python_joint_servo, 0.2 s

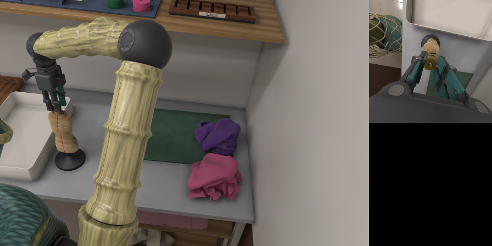R joints 144 8 53 103 -37 -65 -25, 614 122 308, 0 0 -100, 100 -3 0, 26. Torso joints 562. Base. Camera -204 -415 1058, 74 6 -67, 15 -99 8
arm.servo_j([2.513, 0.141, 0.933, 1.789, -0.640, -1.131, -0.444])
arm.gripper.move(0.026)
torso.move(0.562)
base.move(0.000, 0.000, 0.000)

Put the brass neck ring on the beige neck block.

arm.servo_j([2.512, 0.141, 0.931, 1.791, -0.642, -1.128, -0.443])
arm.gripper.move(0.038)
